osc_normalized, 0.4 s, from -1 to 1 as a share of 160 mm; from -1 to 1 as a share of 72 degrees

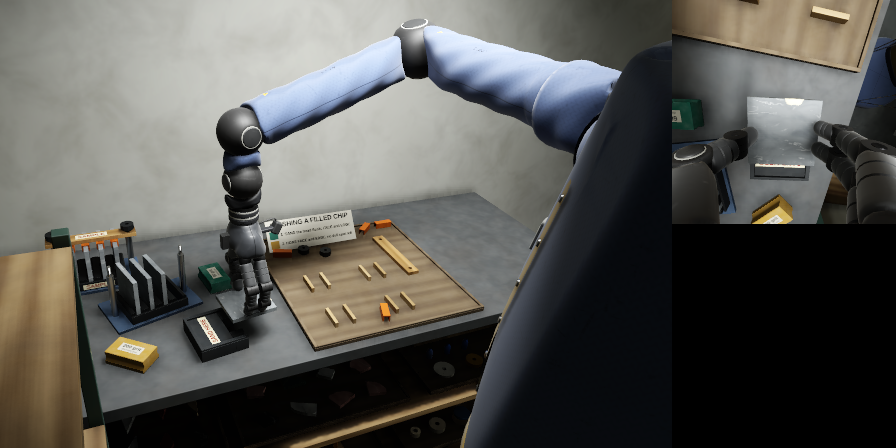R 729 -192 949, -1 1 -100, -87 50 1, 71, tips 0 -46 177, 15 48 178, -15 48 178. Camera 97 611 1654, 41 -78 -46, -87 -49 5

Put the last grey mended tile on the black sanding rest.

[0.173, 0.306, -0.136, 0.000, 0.000, 0.001, 0.25, 0.000, 0.000, 0.000, 0.000, 0.000, 0.000, 0.000, 0.000, 0.000]
